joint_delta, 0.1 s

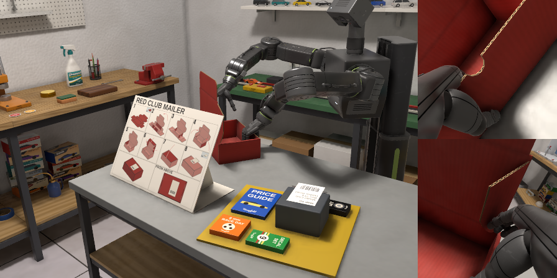R joints 103 37 -105 99 82 -39 61, 568 -25 136, -11 42 -90, 96 28 2, 81, tips 13 -10 103, 17 87 105, 3 90 105, -10 90 102, -23 85 87. L joints 104 33 -122 124 48 -69 107, 465 89 15, -3 0 -100, -100 -3 3, 0, tips 15 -34 103, 17 -45 105, 3 -42 104, -10 -40 101, -23 -41 92. Torso joints 657. Base. Camera 613 1641 645, 1 -93 -36, -100 0 -4

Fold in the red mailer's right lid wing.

R514420484491345446702500t500500499i503498500m500500500l500502499 L491498495494494503503500t500482492i500510496m501505498r500500499l500500500 B500500500
